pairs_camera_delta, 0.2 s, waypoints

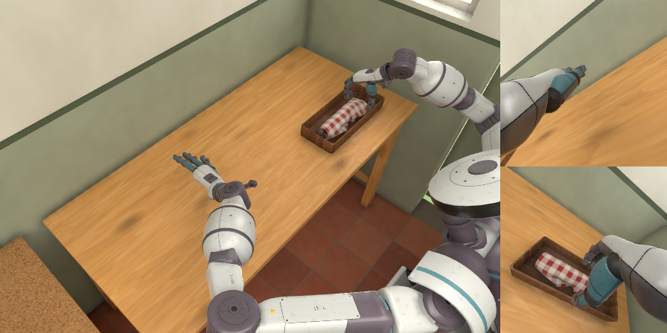R 437 -269 1628, 0 64 77, -73 -53 43, 77, tips 21 9 153, 30 106 155, 6 107 154. L -178 68 1462, -34 32 89, 63 77 -4, 35, tips 72 -128 92, 37 -178 119, 6 -190 126. Base. Camera 1246, 0 -64 -77

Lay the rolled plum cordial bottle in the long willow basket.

R: position x=+10 y=-4 z=-17 rotation rx=-0.4 ry=+0.1 rz=-0.2 grip=-1 thumb thumb_x=+0 thumb_y=+0 thumb_z=+0 index index_x=+0 index_y=+0 index_z=+0 middle middle_x=+0 middle_y=+0 middle_z=+0 | L: position x=+0 y=+0 z=+0 rotation rx=-0.2 ry=+0.0 rz=-0.1 grip=+1 thumb thumb_x=+2 thumb_y=+0 thumb_z=+0 index index_x=+0 index_y=+0 index_z=+0 middle middle_x=+0 middle_y=+0 middle_z=+0 | base forward=+0 left=+0 turn_left=+0.0
